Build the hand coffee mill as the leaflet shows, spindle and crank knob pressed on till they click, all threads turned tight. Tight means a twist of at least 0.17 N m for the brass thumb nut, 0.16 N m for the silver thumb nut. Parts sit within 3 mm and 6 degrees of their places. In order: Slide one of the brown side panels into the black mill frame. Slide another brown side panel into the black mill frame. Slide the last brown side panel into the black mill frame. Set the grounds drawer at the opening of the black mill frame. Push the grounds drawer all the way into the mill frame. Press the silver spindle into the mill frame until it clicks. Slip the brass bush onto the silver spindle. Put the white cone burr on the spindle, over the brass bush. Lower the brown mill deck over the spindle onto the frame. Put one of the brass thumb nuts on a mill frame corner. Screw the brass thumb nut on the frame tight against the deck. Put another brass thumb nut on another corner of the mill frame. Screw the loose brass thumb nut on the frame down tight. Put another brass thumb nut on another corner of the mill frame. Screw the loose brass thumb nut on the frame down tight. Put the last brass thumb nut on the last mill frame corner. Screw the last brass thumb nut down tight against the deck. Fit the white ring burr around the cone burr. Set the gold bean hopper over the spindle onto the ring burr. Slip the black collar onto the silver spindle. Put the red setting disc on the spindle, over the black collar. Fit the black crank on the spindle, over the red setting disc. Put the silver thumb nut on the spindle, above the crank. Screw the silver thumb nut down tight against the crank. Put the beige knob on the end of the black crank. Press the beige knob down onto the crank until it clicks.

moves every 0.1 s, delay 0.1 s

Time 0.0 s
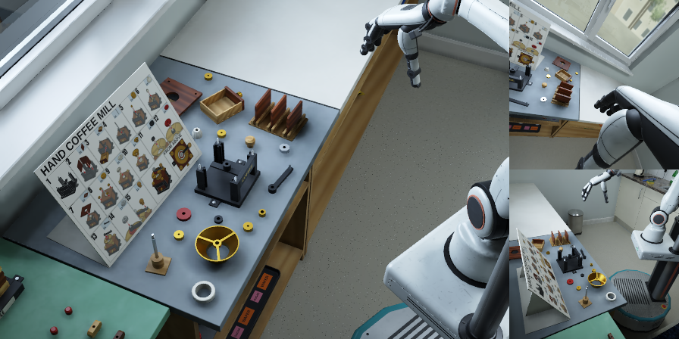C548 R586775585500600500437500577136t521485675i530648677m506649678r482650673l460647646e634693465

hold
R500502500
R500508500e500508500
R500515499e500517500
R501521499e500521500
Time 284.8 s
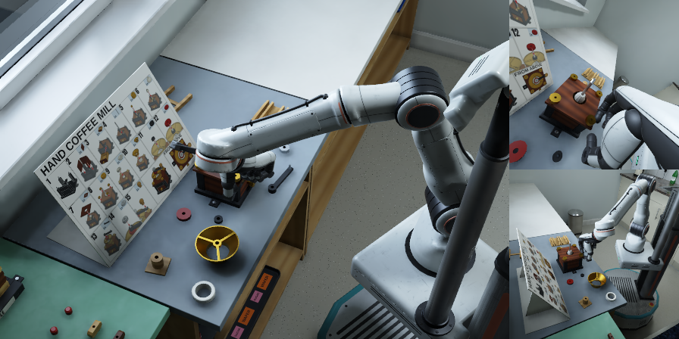C548 R495824532499600500546501589015t525541655i524592656m509562605r486557594l470556585e584726503

R494499512i500500499
R489499508i500501500
R488499509t502503499
R490499512t504505498
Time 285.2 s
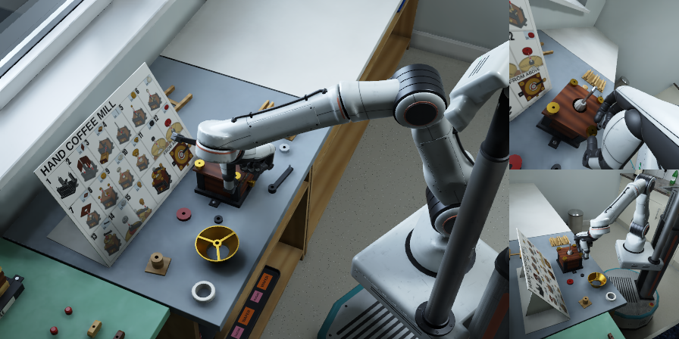C548 R493824536499600499546501589019t521536656i525592656m509562605r486557594l470556585e580727504

R492500511t504507497
R492500495t502507498
R492499480t501506498
R498499480t500501500
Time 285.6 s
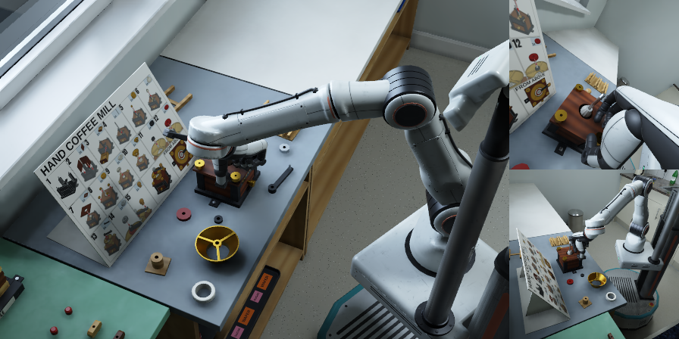C548 R489824537500600499546501589013t526543654i525593656m509562605r486557594l470556585e577729503

R507500488t499498501
R512499493
R513499493i500498500
R513500498
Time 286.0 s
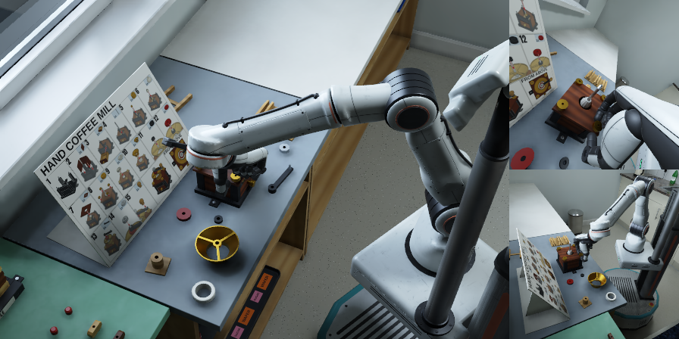C548 R491824532499600500546501589015t525542654i524595657m509562605r486557594l470556585e580727502

R511500503499499500500i500496499
R502499507500494500500i500497499
R494499508500489500500
R495499505500486500500i499500500
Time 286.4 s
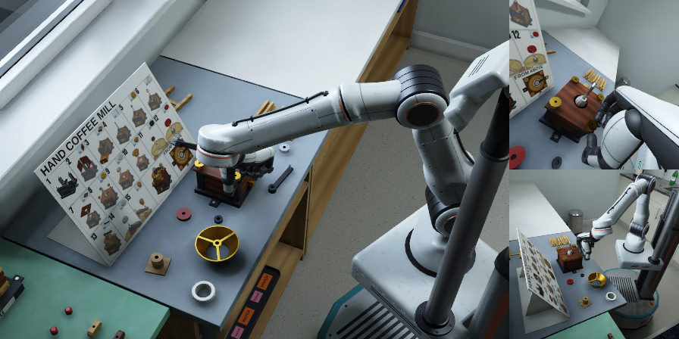C548 R493824534499600499540501592014t525541655i525592656m509562605r486557594l470556585e583726503

R499499502500486500500i500501500
R501499500501491500500
hold
R501499500
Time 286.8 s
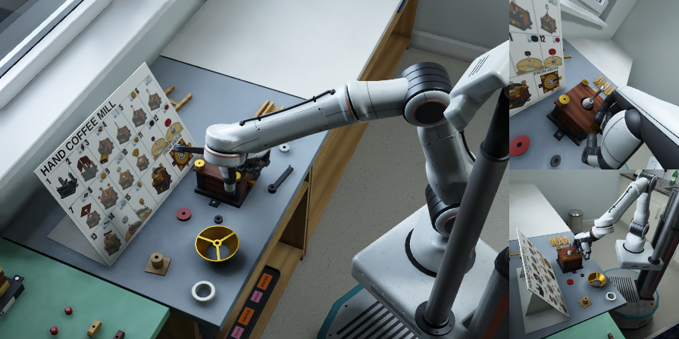C548 R492824534500600499524501597014t525541655i525592656m509562605r486557594l470556585e586725503

Rt500503500i500498500
Rt500505500i501492500
Ri501490500
Rt499498500i500495500
